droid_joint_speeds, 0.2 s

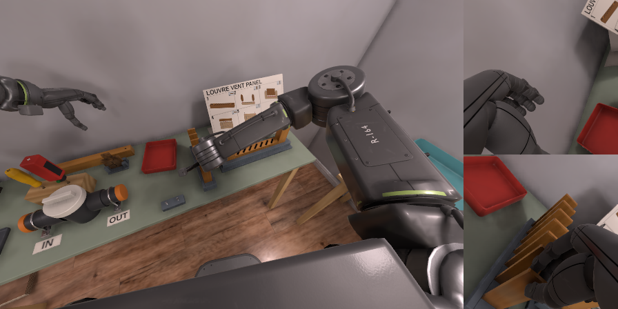R joints 97 16 -115 115 46 -69 101, 458 32 959, 0 0 -100, 98 22 0, 5, tips 13 31 105, 20 48 105, 5 48 105, -8 34 56, -18 33 50. L joints 63 68 -43 101 82 -66 2, 562 328 1141, 16 -8 -98, -89 42 -18, 66, tips 12 0 104, 18 -78 106, 3 -79 105, -11 -79 102, -23 -80 90. Torso joints 770. Base. Head -10 52. Camera 128 -11 1433, 60 -11 -79, -18 -98 0

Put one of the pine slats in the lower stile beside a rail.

[0.00, 0.00, 0.00, 0.00, 0.00, 0.00, 0.00, 1.00, 0.000, -0.002, 0.001, 0.000, -0.019, 0.001, 0.000, -0.012, 0.001, 0.000, 0.000, 0.000, 0.000, 0.000, 0.000, 0.00, 0.00, 0.00, 0.00, 0.00, 0.00, 0.00, 0.18, 0.000, 0.000, 0.000, 0.000, 0.000, 0.000, 0.000, 0.000, 0.000, 0.000, 0.000, 0.000, 0.000, 0.000, 0.000, 0.000, 0.000, 0.000, 0.00, 0.00, 0.00]
